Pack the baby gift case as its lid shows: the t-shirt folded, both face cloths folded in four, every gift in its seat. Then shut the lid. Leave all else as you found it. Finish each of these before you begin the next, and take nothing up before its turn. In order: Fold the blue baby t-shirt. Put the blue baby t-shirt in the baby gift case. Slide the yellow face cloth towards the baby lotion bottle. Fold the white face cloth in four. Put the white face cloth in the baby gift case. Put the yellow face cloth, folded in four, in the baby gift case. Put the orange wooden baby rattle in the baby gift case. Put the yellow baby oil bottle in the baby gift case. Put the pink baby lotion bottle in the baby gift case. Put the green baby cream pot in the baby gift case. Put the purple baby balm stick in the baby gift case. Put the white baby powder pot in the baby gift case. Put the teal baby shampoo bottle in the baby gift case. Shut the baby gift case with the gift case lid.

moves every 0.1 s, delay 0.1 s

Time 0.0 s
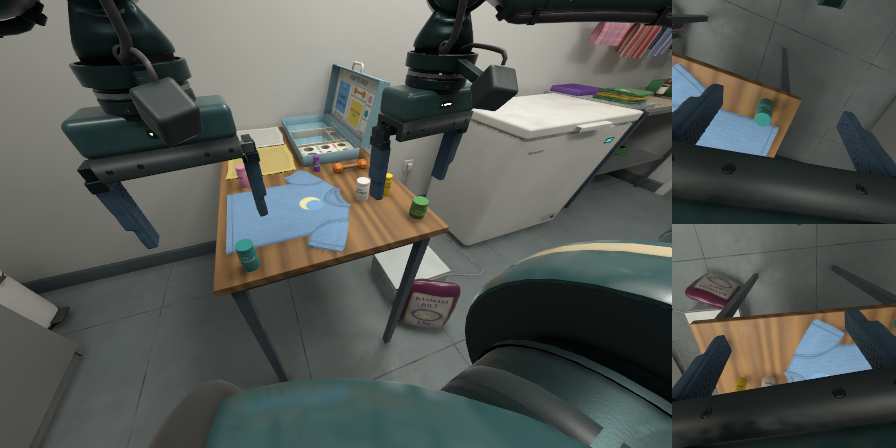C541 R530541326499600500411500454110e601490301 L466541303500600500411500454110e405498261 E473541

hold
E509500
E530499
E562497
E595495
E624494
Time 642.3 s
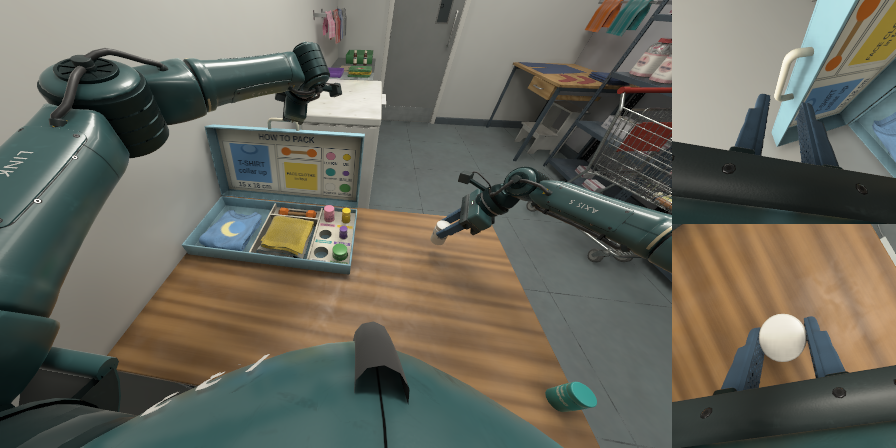C545 R573608363452585522542500591039e619549279 L471551415462559572490574434028e439519321 E508545

R469484497500497500500
R466487496500496500500
R464490496500497500500
R461494496500497501500
R460496497500496501500
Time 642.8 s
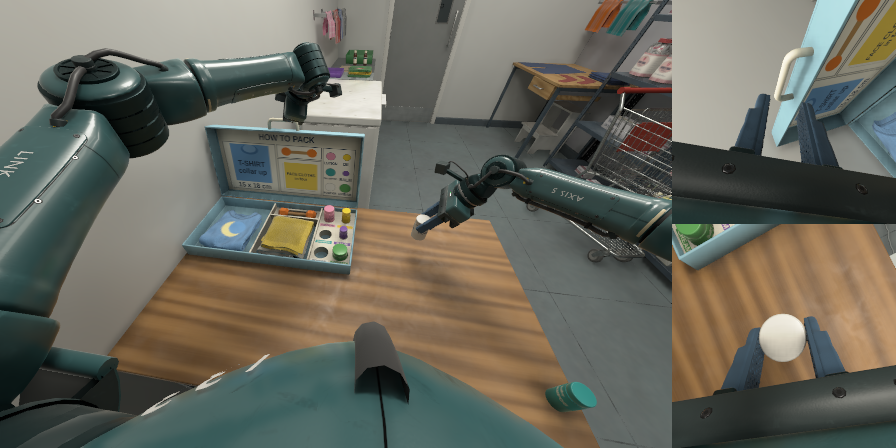C545 R556601361451585520537500593039e617545282 L471551415462559572490574434028e439519321 E508545

R459498497500496500500
R458498497500497500500
R458499496500497500500
R458499496500496500500e481498515
R458499497501496500500e479497516
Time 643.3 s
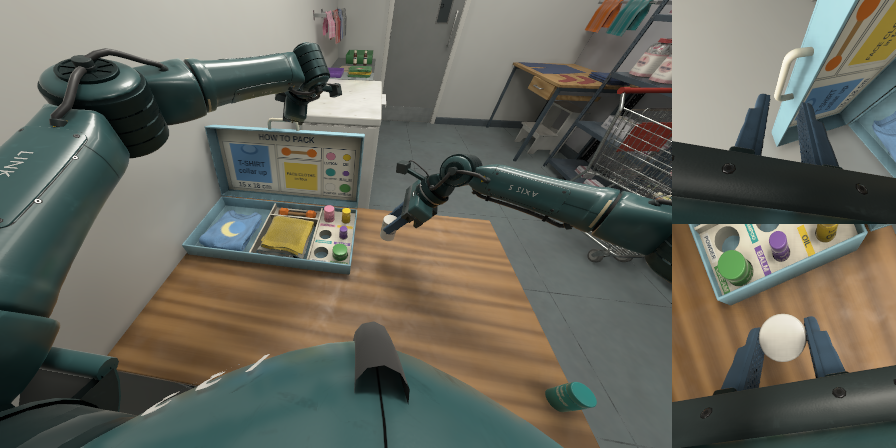C545 R534600359450585516531500595039e609545290 L471551415462559572490574434028e439519321 E508545

R458498497501496501500e478497516
R459498496500496501500e477499515
R460499497500497500500
R462499497500497500500
R464500497500497500500
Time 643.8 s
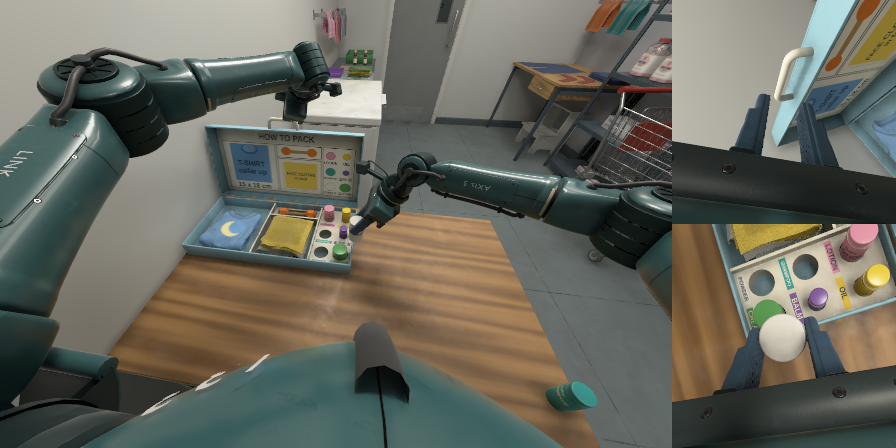C545 R511599356449585513524500597039e596544298 L471551415462559572490574434028e439518321 E508545

R467500498500498500500
R469501498500498500500
R472502499
R476504499500499500500
R482506499501499500500
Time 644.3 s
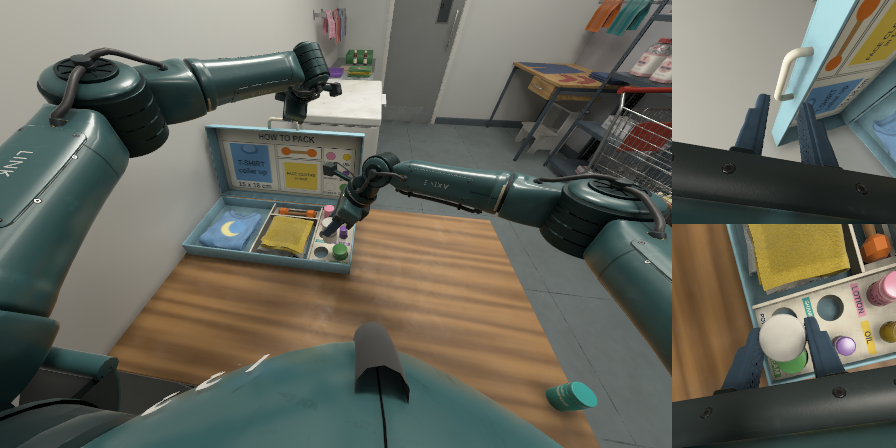C545 R495600355449585511520500598039e583544304 L471551415462559572490574434028e439518321 E508545

R486507499501499501500
R491509499500499501500
R495511500
R497512500
R499512499
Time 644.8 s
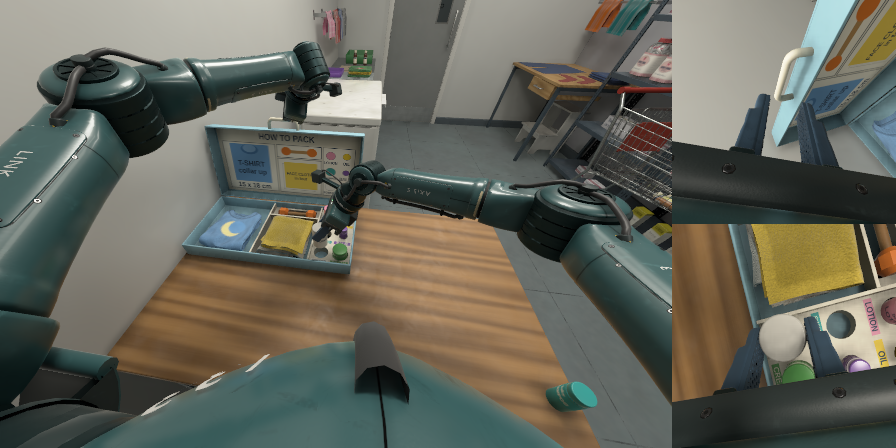C545 R489605355448585510519500598039e578547305 L471551415462559572490574434028e439518321 E508545

R500510500
R500507501
R500505500
R500503500
R500502500
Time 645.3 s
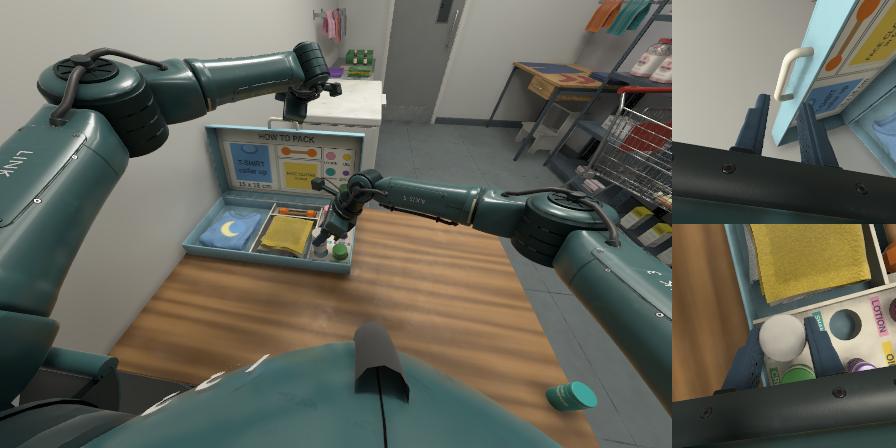C545 R489609355448585510519500598039e576550305 L471551415462559572490574434028e439518321 E508545

hold
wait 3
R500501499
R500503499
R500504499
R500505500
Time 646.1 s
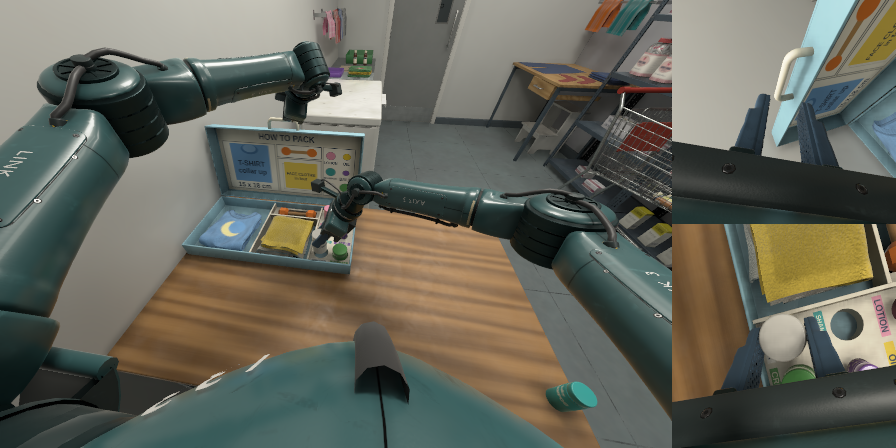C545 R489610355448585510519500598039e576551304 L471551415462559572490574434028e439518321 E508545

R500505500
R500505500
R500505500
R500505500
R500505500
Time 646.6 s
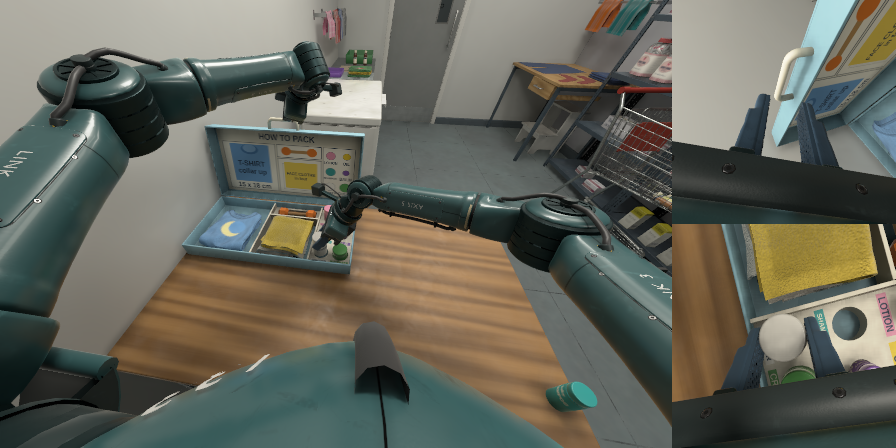C545 R489613355448585510519500598039e576552304 L471551415462559572490574434028e439518321 E508545

R500505500
R500505500
R500500500
hold
hold
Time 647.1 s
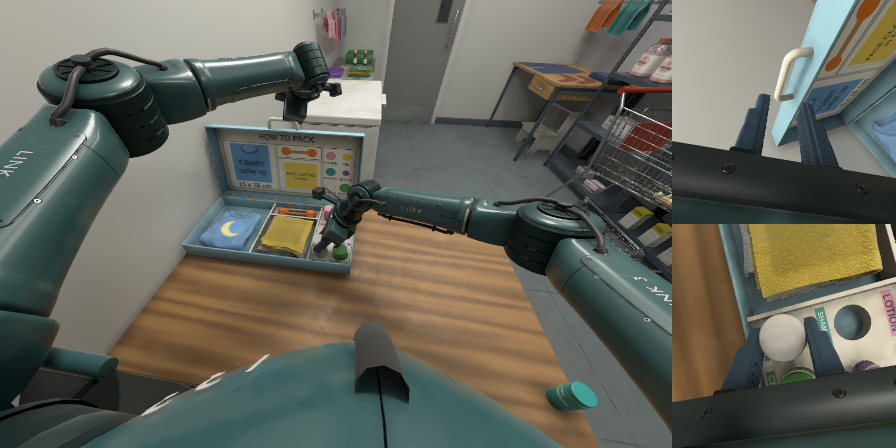C545 R489615355448585510519500598039e576553304 L471551415462559572490574434028e439518321 E508545

hold
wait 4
R500501500
R500503500
R500504500
R500504500
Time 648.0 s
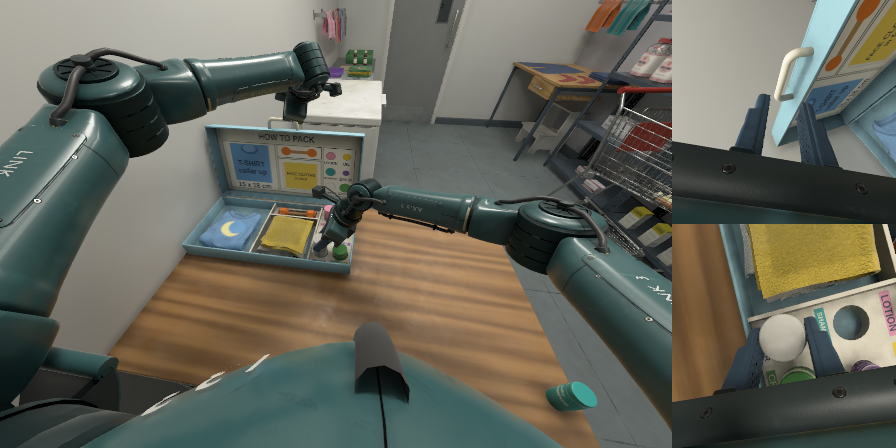C545 R489615355448585510519500598039e576553304 L471551415462559572490574434028e439518321 E508545

R500504499500500499500
R500505499
R500505500
R501505500
R501504500
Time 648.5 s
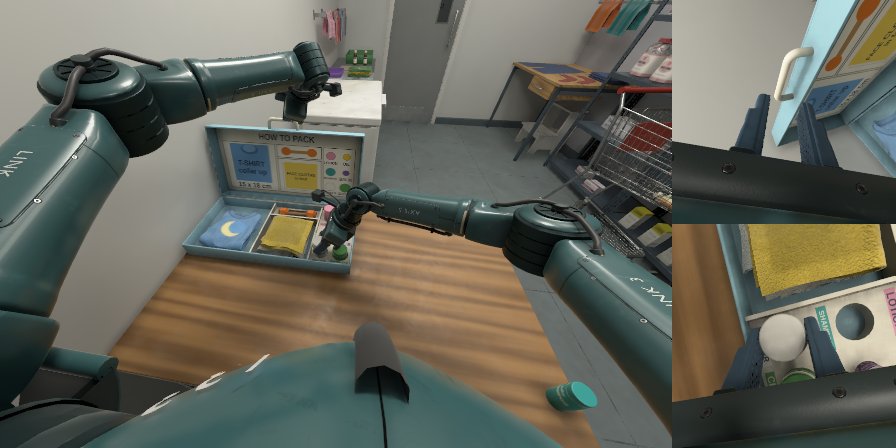C545 R489617355448585510519500598039e575554304 L471551415462559572490574434028e439518321 E508545

R501504500
R500504500
R500505500
R500504500
R500503500
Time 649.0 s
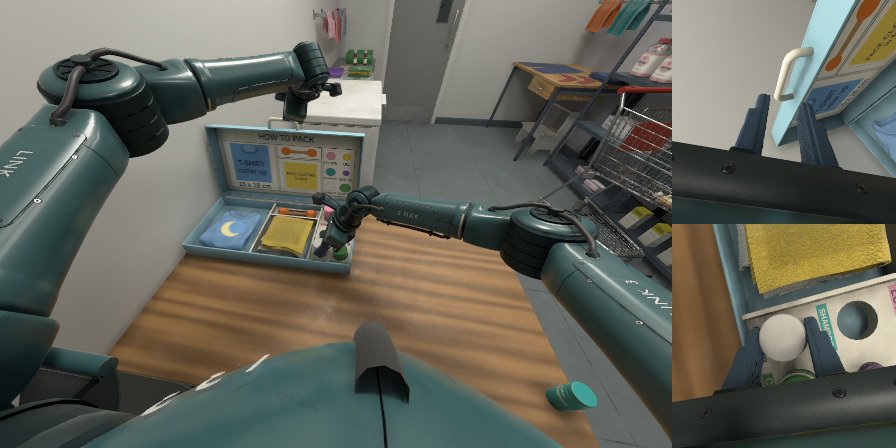C545 R489620355448585510519500598039e574556304 L471551415462559572490574434028e439518321 E508545

R500503500
hold
R500500500
hold
hold
hold
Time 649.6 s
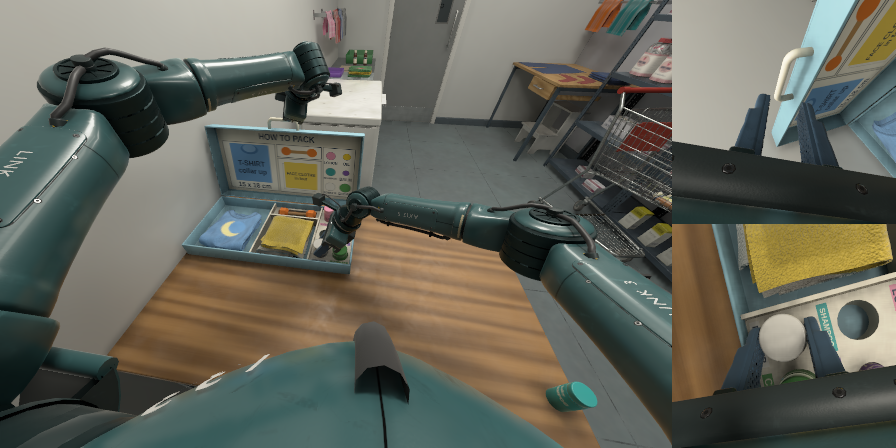C545 R489620355448585510519500598039e574556304 L471551415462559572490574434028e439518321 E508545

hold
hold
R500500500500500500510
R500500500500500500506
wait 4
R500498500
R500496500
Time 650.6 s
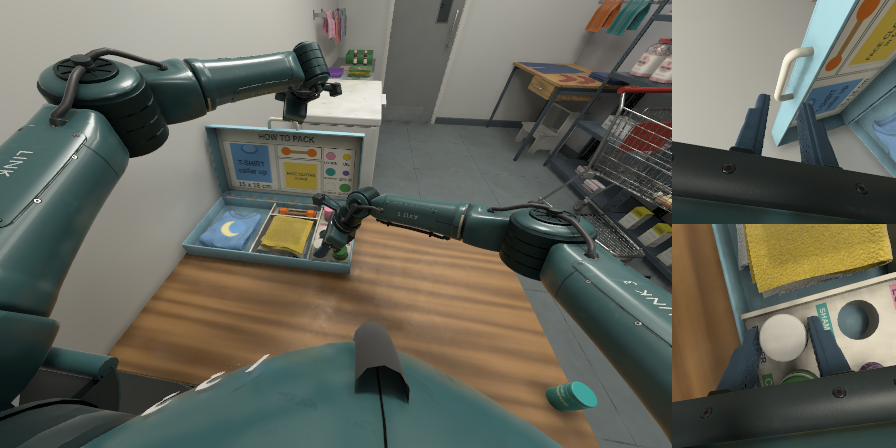C545 R489620355448585510519500598045e574556304 L471551415462559572490574434028e439518321 E508545

R501492500
R501489500
R503485500
R504483499500500500503
R508482497
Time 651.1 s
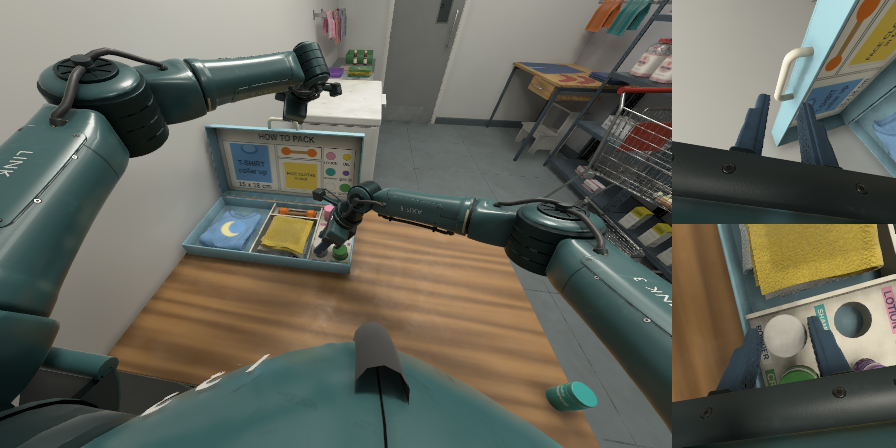C545 R490615355448585510519500598045e576553304 L471551415462559572490574434028e439518321 E508545

R513483495
R520484493
R525486491
R531488487500501501500
R534490484499502501503
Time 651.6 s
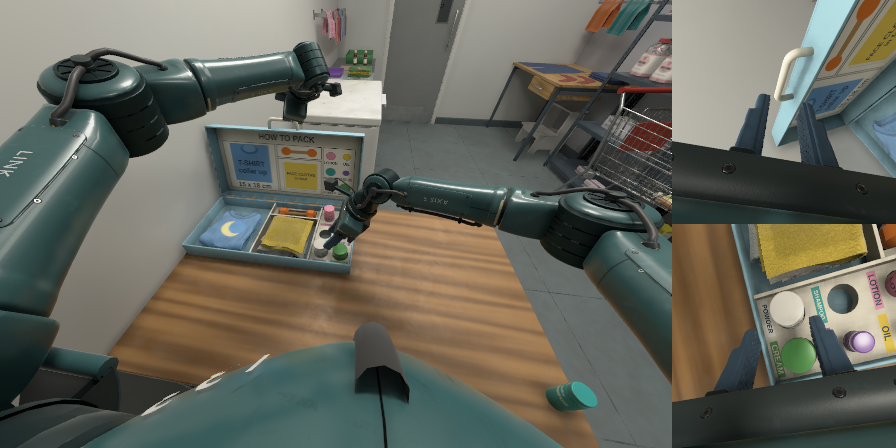C545 R498607352449585511519499598048e587548302 L471551415462559572490574434028e439518321 E508545

R538493482499502500500
R540494481500502500504
R542494479500502500500
R542494479499503500500
R542495479499503500500
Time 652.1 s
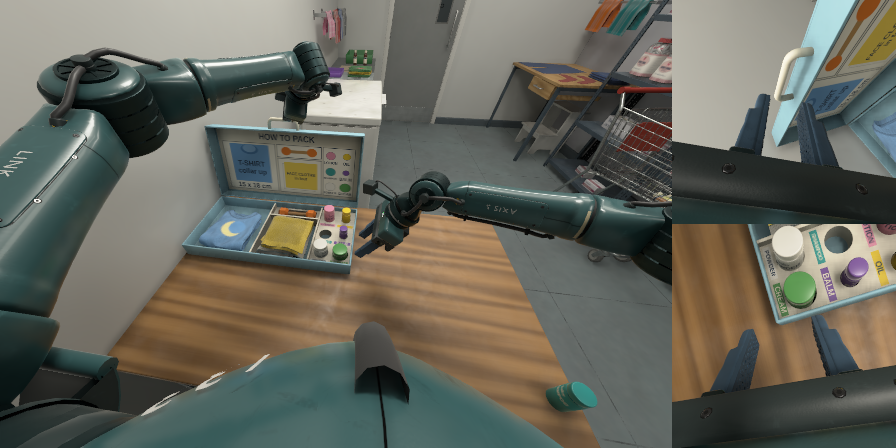C545 R519602342448585513523499597052e608544291 L471551415462559572490574434028e439518321 E508545

R542495479500503500500e533492467
R543495478500503500500e531492464
R543495478499503500504e528492463
R543495478499503500500e526495460
R542495479500502500505e523497458
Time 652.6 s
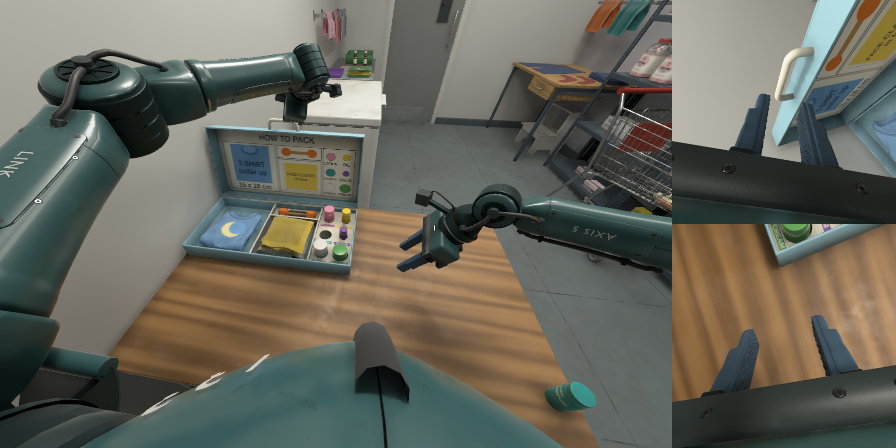C545 R542600331449585516529500596052e625541272 L471551415462559572490574434028e439519321 E508545

R541495478500502500500e520496457
R540497476499503500506e517496456
R538498474499503500500e513496457
R535499474500503500500
R533502471500503499500
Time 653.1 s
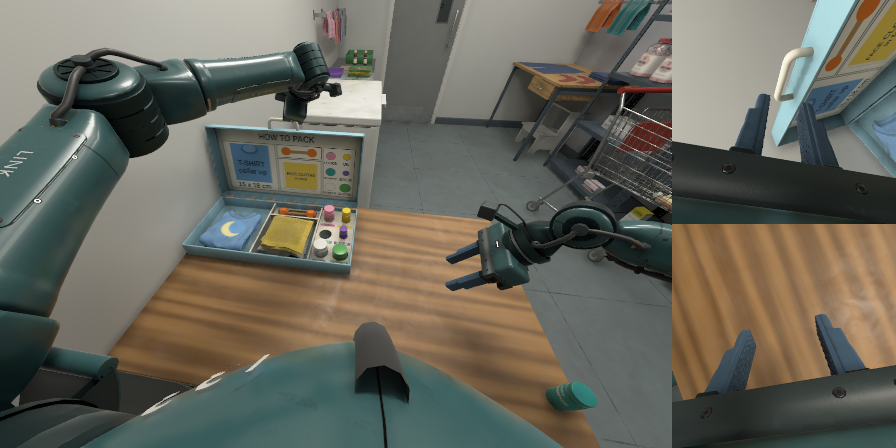C545 R564597318450584518534500594058e636539248 L471551415462559572490574434028e439518321 E508545

R531504469499502499503
R529504468499502500500
R528504467499503500500
R528505467500503500500
R528505467500502500503
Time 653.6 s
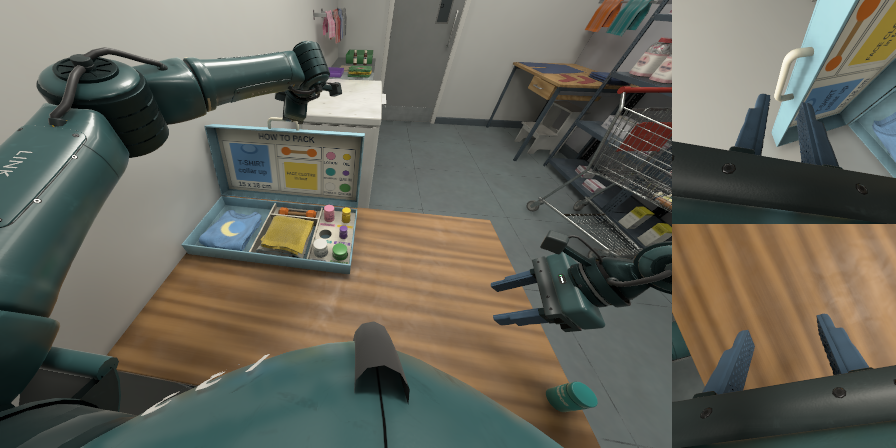C545 R580599302451585521539500592061e638536223 L471550415462559572490574434028e439518321 E508545

R528505467499502500500
R527504469499502500500
R524505472500502500500
R522505475500502500500e489496471
R518505479500502500500e490498477
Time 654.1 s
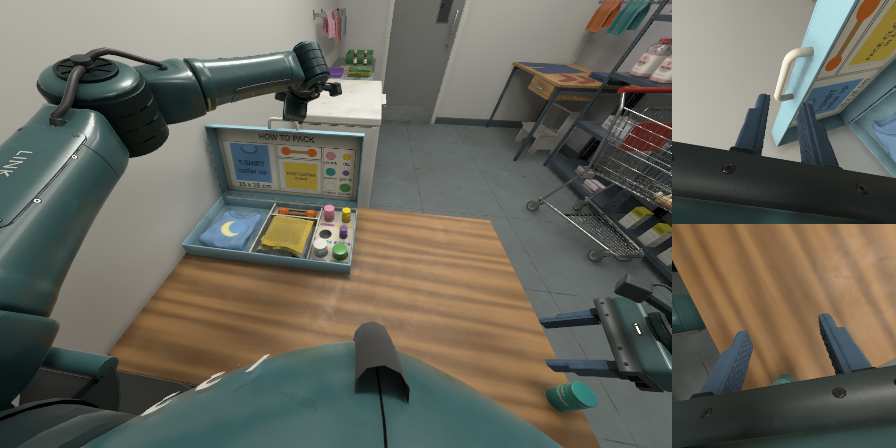C545 R595602285452585523543500590064e633532202 L471550415462559572490574434028e439518321 E508545

R515506482500502500503e491499482
R513507485
R511506488499501500500
R509505489
R509505489
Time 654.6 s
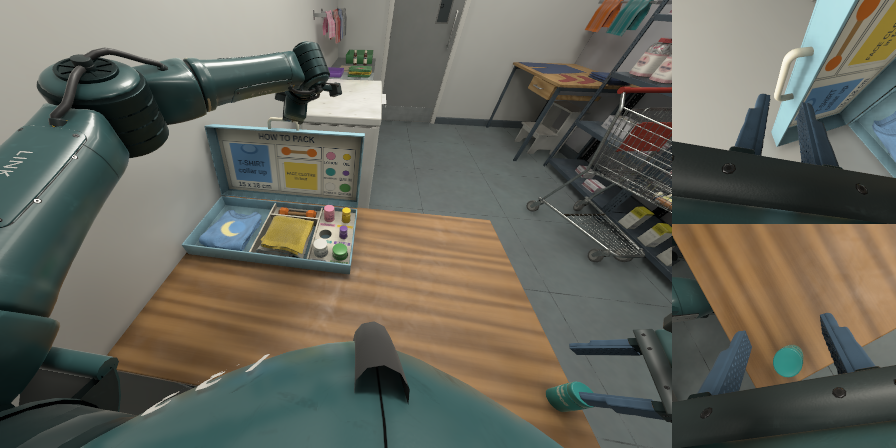C545 R603605276452584524546500589067e628531193 L471551415462559572490574434028e439518321 E508545

R508505491500501499500
R506504493
R504503495
R503502497
hold
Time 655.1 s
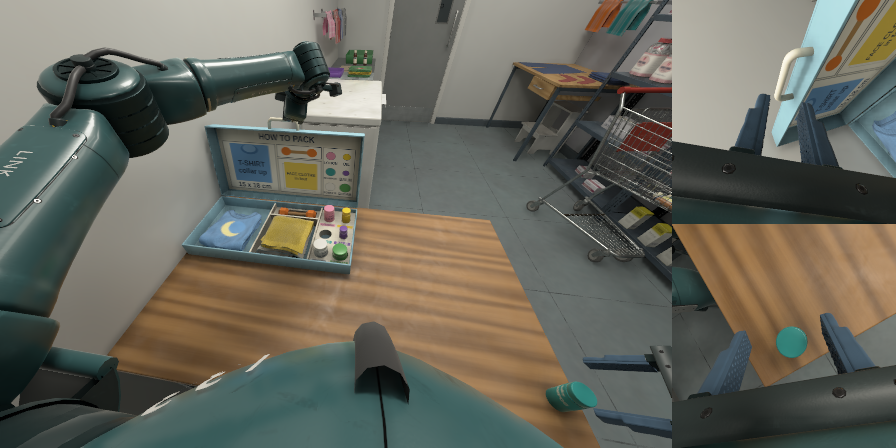C545 R607607272453585525547500589067e626531189 L471551415462559572490574434028e439518321 E508545

hold
hold
R500502500
R500504500500500500497
R501508500
R501511500500500500496
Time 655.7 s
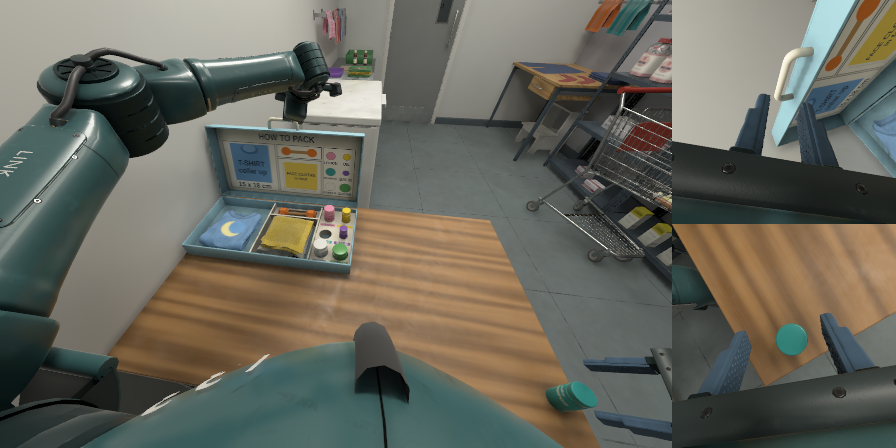C545 R607608272453585525547500588067e627531190 L471551415462559572490574434028e439518321 E508545

R501513500
R501514500500501500496
R501514500
R502514500
R502513500
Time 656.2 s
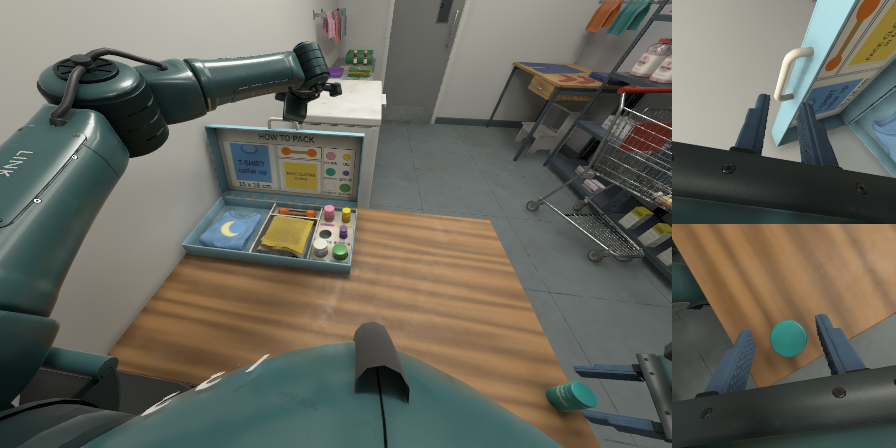C545 R608615272453585525547500588059e628531193 L471551415462559572490574434028e439518321 E508545

R501512500499500500497
R501509501
R500506500500500500500
hold
hold
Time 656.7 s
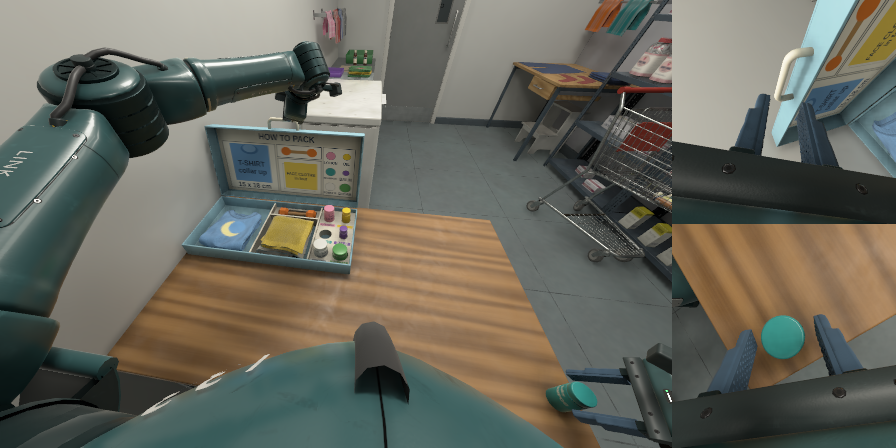C545 R608621272453585525547500588056e630532196 L471551415462559572490574434028e439518321 E508545

hold
R500500500500500500496
hold
hold
R500500500500500500496
hold
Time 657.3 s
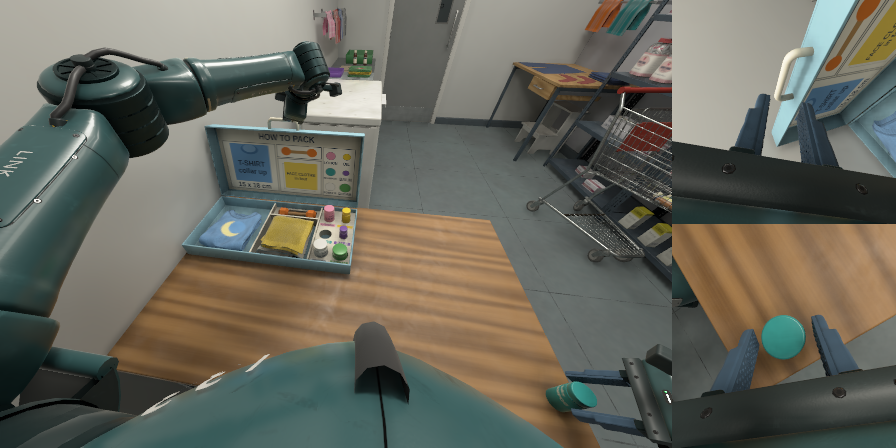C545 R608621272453585525547500588048e630532196 L471551415462559572490574434028e439518321 E508545

R500500500500500500496
hold
R500500500500500500496
hold
R500500500500500500496
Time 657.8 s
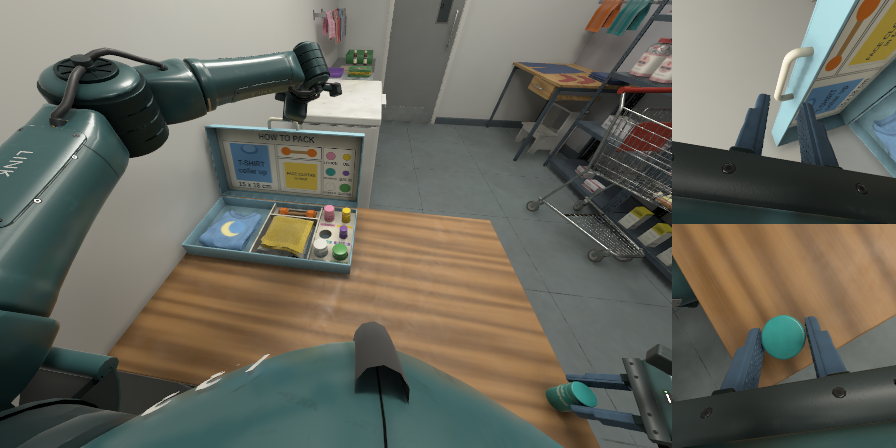C545 R608621272453585525547500588040e630532196 L471551415462559572490574434028e439518321 E508545

hold
R500500500500500500496
hold
R500500500500500500496
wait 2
R500498500
R500496501
R500492501
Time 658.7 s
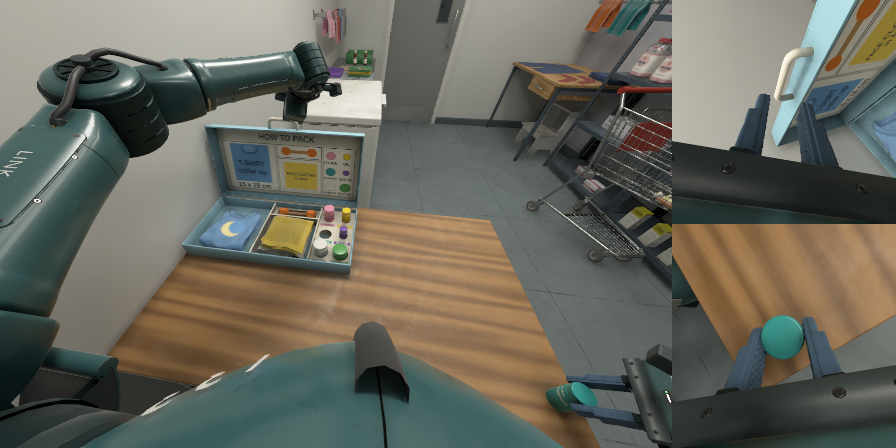C545 R608621272453585525547500588035e630532196 L471551415462559572490574434028e439518321 E508545

R499489501e497500494
R498486502e496501491
R497483504
R493482507
R489482511
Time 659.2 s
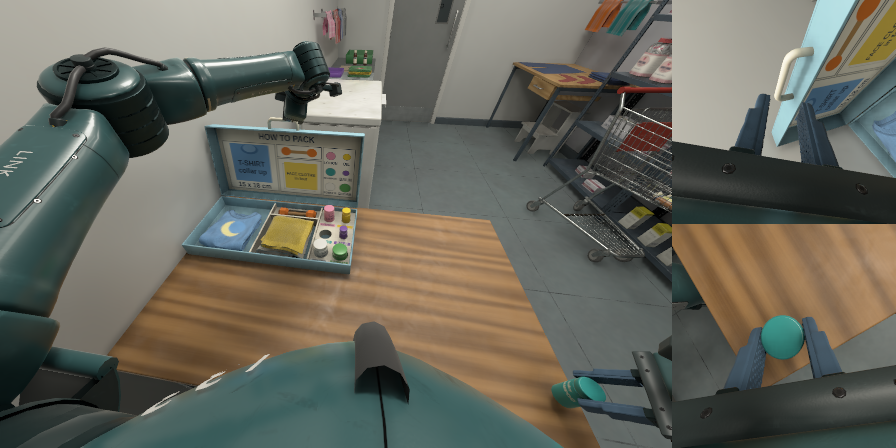C545 R607614273453585525547500588035e629532193 L471550415462559572490574434028e439518321 E508545

R486482516
R483483519500499500500
R479484522
R477485524
R475488526501499501500
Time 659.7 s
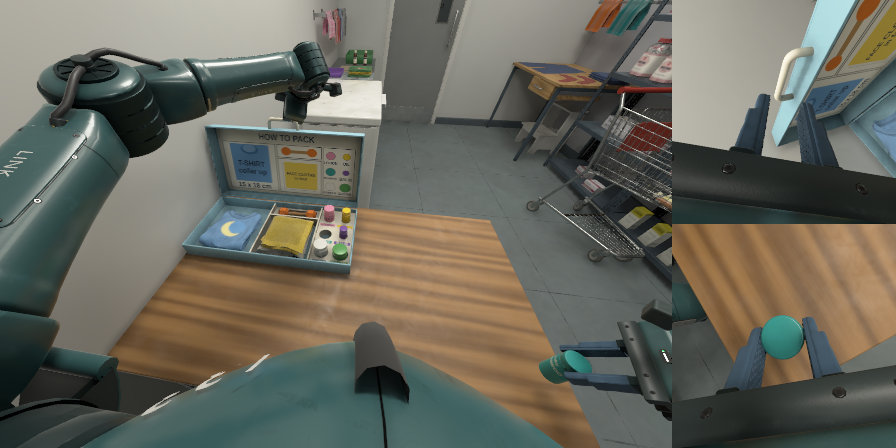C545 R599605282453585524546500589035e631532198 L471551415462559572490574434028e439518321 E508545

R473490528
R471493530500498500500
R468495531500498500500
R467497532500498500500
R467499533
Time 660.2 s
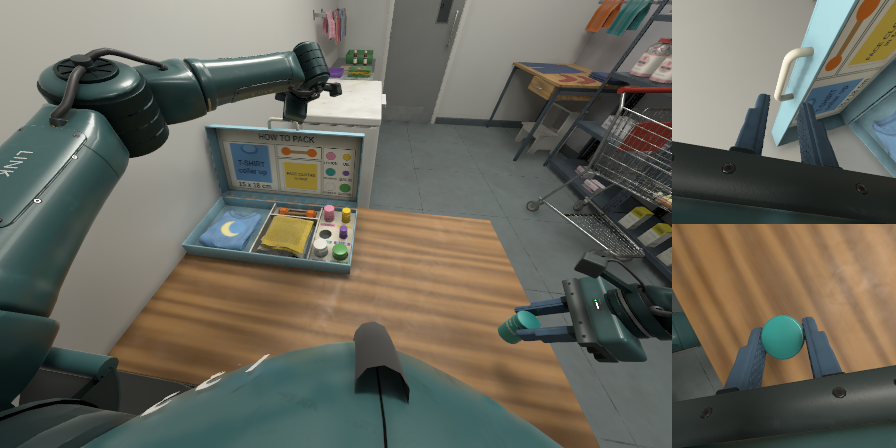C545 R584600296452585523544501590035e637535216 L471551415462559572490574434028e439518321 E508545

R466499534501498500500
R466499534501498500500
R466499533501498500500e495503551
R466499533
R466499533500498500500
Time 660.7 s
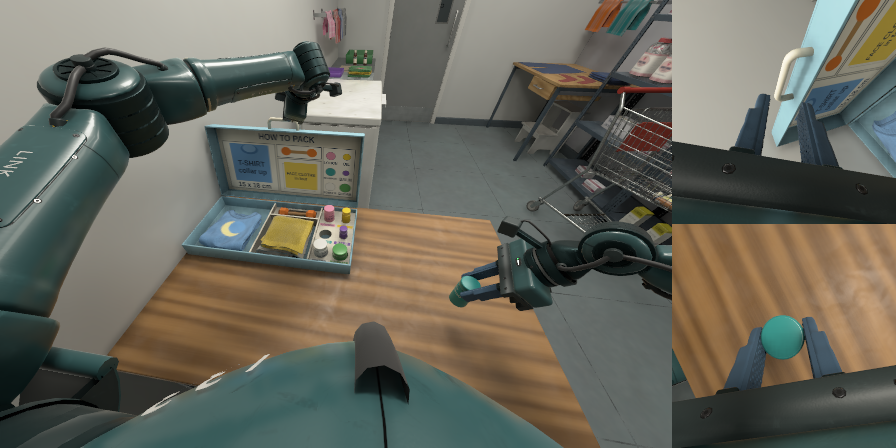C545 R566599314452585521541500591035e637539243 L471551415462559572490574434028e439518321 E508545

R466499532500498500500
R466499533501498500500
R466499533501498500500
R466499533500498500500
R466499533500498500500
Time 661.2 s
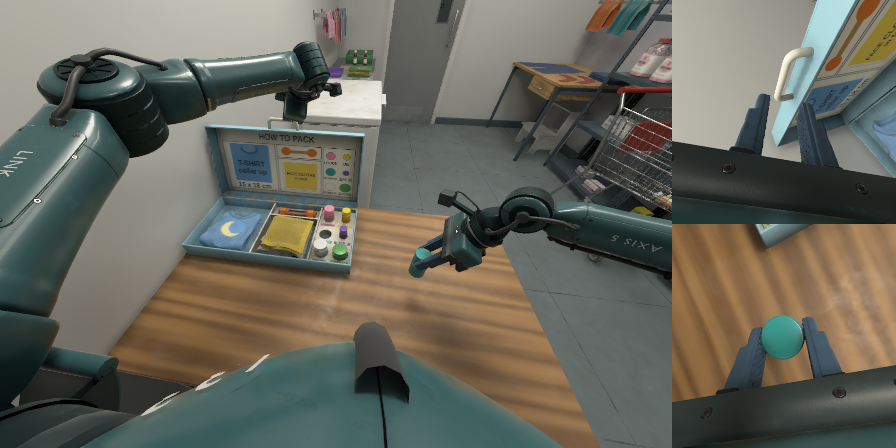C545 R547599331451585519537500593035e628541269 L471551415462559572490574434028e439518321 E508545

R466499532e471500537
R466499532501499501500e469501534
R467499533501498500500e467501532
R467500532501498500500
R467499531500498500500
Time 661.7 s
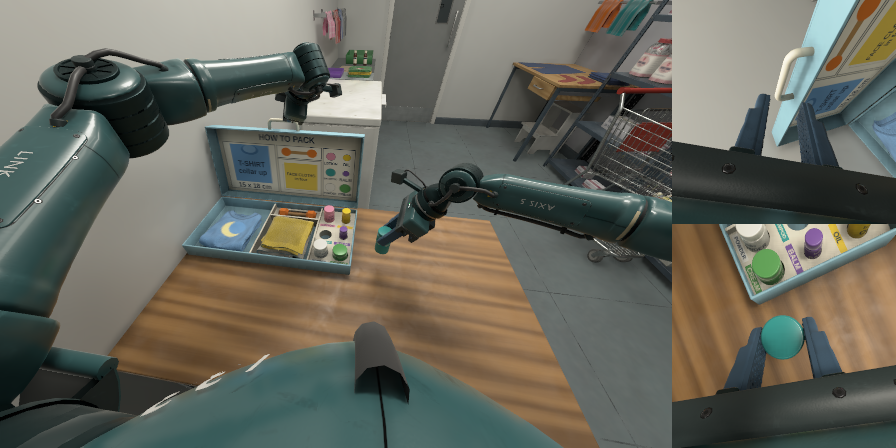C545 R529599349450585517534501594035e611542289 L471551415462559572490574434028e439519321 E508545

R468499528
R470500524501499500500
R471500521501498500500
R472500518
R473501515
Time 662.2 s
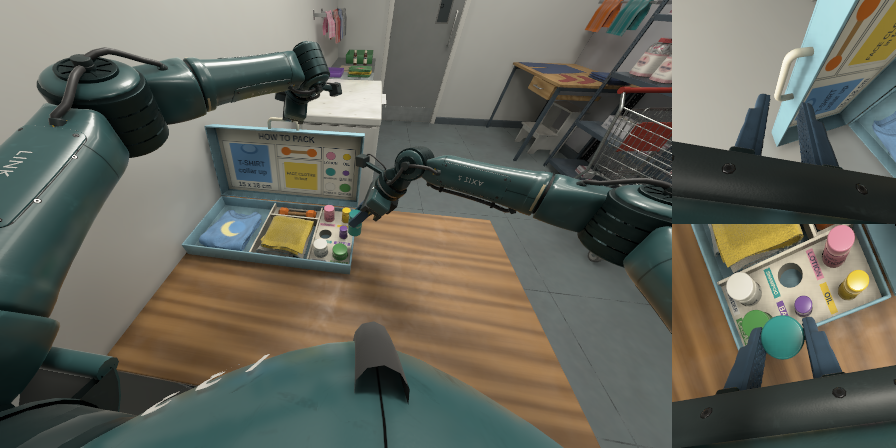C545 R512598363450585516531500595035e592544301 L471550415462559572490574434028e439518321 E508545

R474501514501499500500
R475501513
R477502511500499500500
R480504510
R484506508
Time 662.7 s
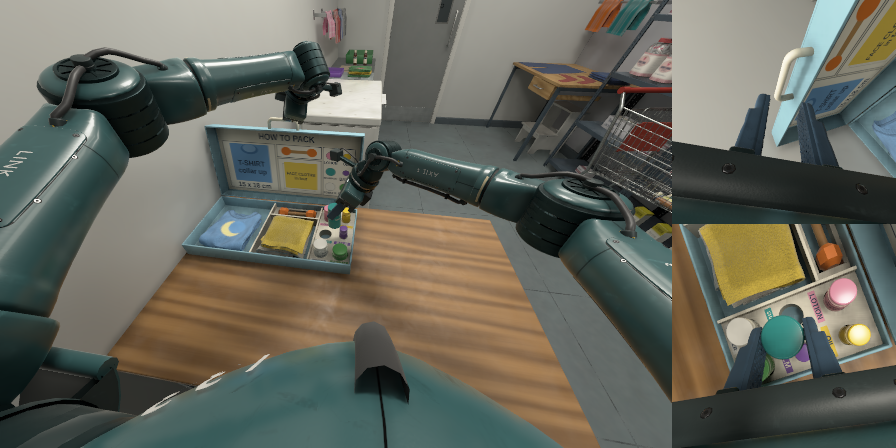C545 R498599370449585515529500596035e575546306 L471550415462559572490574434028e439518321 E508545

R488508506
R493510503
R496512501500499500500
R498512500
R499511500
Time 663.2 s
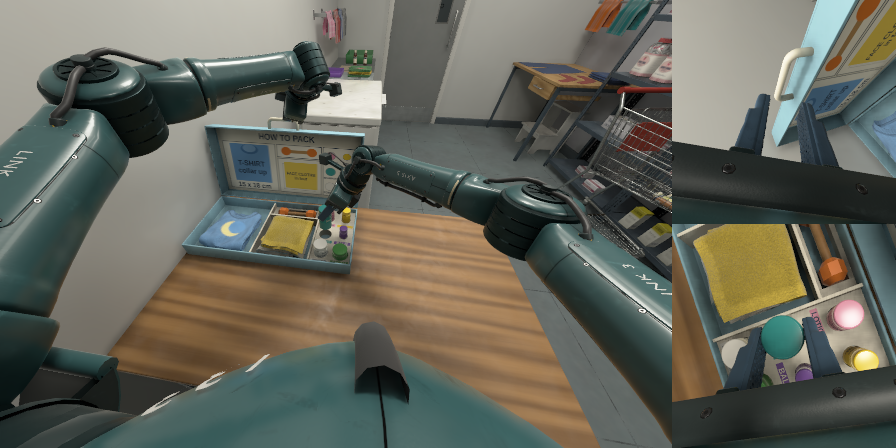C545 R492604373449585514528501596035e566549306 L471550415462559572490574434028e439518321 E508545

R500510500
R500509500
R500506500
R500504500
hold
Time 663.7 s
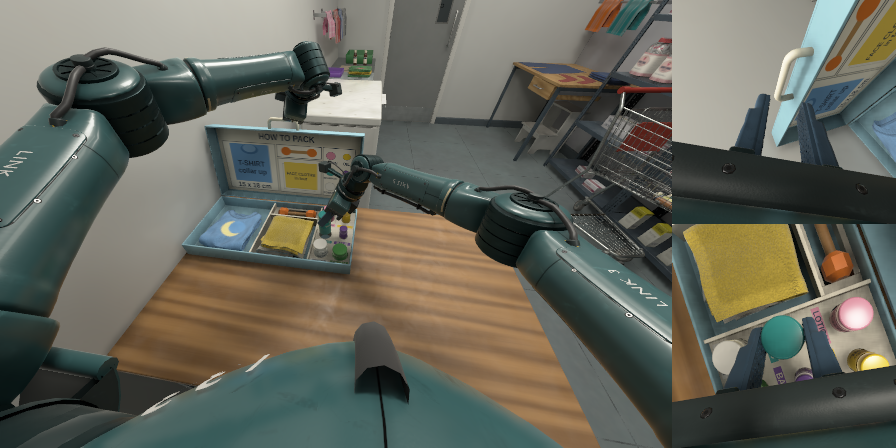C545 R491609373449585514528501596035e565551306 L471550415462559572490574434028e439518321 E508545

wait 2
R500500500
R500501500
R500503500
R500505500
R500505500
